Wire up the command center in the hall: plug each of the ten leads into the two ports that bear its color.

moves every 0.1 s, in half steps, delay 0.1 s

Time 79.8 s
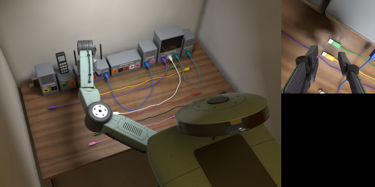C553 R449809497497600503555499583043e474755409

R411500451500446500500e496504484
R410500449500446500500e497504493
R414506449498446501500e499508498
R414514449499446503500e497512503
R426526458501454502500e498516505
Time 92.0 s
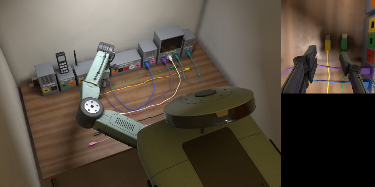C553 R464816496482598493461500592044e466751411

R502510499
hold
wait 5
R500502500
hold
hold
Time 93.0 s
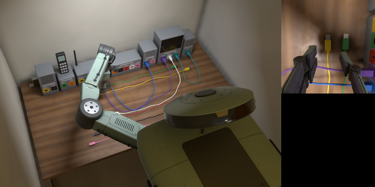C553 R464818496482598493461500592044e465752411

hold
R499512498500500500478
R499524498e498506501
R500536500e498508501
R500540500
R500536500
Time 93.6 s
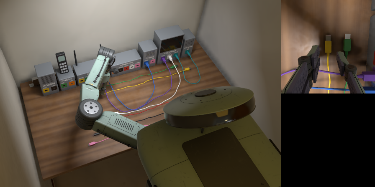C553 R464824496482598493461500592024e465754411

R500526500499498498500
R502520499
R500512500500500500500
hold
hold
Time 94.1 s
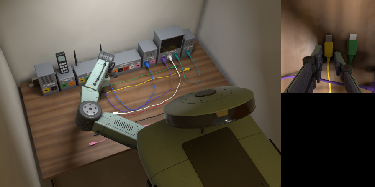C553 R464830496483598492461500592022e464757412

R500502500500500500478
hold
hold
hold
R500500500
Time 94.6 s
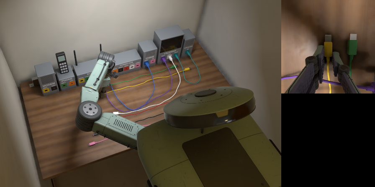C553 R464830496483598492461501592014e464757412

hold
hold
hold
R498492501
R497482499500502500500
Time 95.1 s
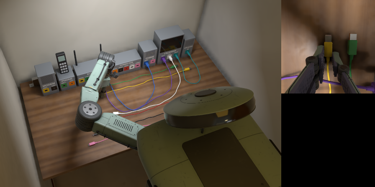C553 R464830496483598492461500592014e464757412

R492466497500506500500
R483456496500512500500
R465450492500524500500e500474478
R447450486500538500500e498476467
R435458482500548500500e495488459
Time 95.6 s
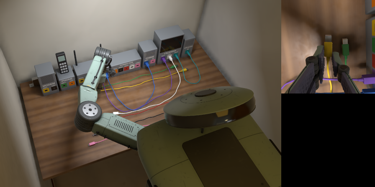C553 R456817494482598496479500598014e464752406

R432472479500550500500e493500458
R429484478500552500500e492506456
R431494475500552500500e491512459
R428500474501554502500e491516460
R431500475501552502500e493518464
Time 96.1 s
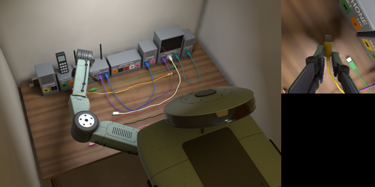C553 R437813487482598505528500596014e462754395

R430500473500554500500e494518468
R428500474500554500500
R429500476500552500500
R431502475501552502500
R435504480501550502500
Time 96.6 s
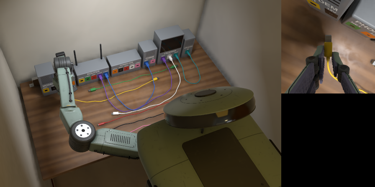C553 R418813481487598513570499571014e460760389

R438508483501546502500e497516508
R447516495500538500500e499514520
R456522502499530503500
R464526507499522503500
R473522508501516502500
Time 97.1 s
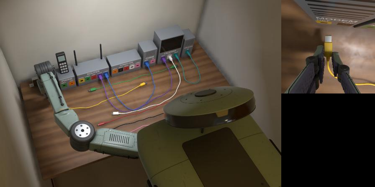C553 R404817479492598517589500546014e460764393

R482514505500510500500
R491508504500506500500
R494504502
R498502501
hold
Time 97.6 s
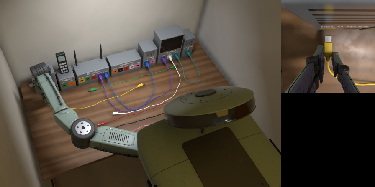C553 R401820480493598517592499539014e460767398

hold
R498500505501500502500
R495498510
R494498513
R495500515
R495500515
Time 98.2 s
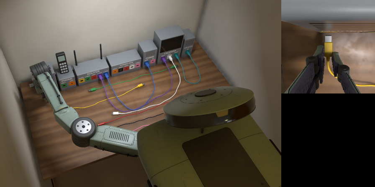C553 R400820482492598518592500539014e460767401

R494500517
R493500520
R491500523501498502500
R493500520
R494500517
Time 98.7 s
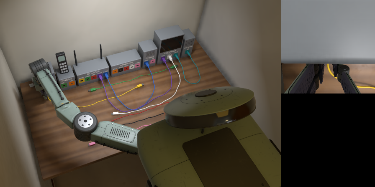C553 R398820486493598516592500540014e462767408

hold
hold
R495500510
R498500505
R501500502
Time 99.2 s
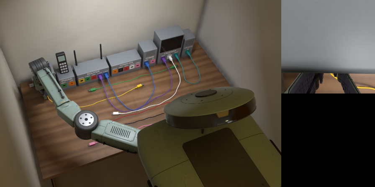C553 R398820486493598516591500540014e461767407

R500500500
hold
hold
R501500502500502500510
R500500500500502500508
